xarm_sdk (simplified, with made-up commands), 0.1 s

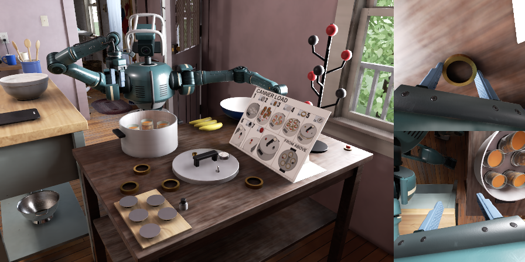R 265 -181 274, 0 -1 -100, 87 49 -1, 72. L 442 614 15, 0 1 -100, -41 -91 0, 67. Base. Camera 1794 -206 638, -89 25 -39, 27 96 0
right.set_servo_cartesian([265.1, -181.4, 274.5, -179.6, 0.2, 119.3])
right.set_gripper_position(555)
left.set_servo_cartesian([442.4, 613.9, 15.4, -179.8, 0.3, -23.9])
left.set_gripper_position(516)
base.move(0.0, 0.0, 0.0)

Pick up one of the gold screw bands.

right.set_servo_cartesian([265.0, -181.3, 274.7, -179.6, 0.2, 119.3])
left.set_servo_cartesian([442.4, 613.9, 21.4, -179.8, 0.3, -23.9])
left.set_gripper_position(443)
base.move(-0.1, 0.2, 0.0)
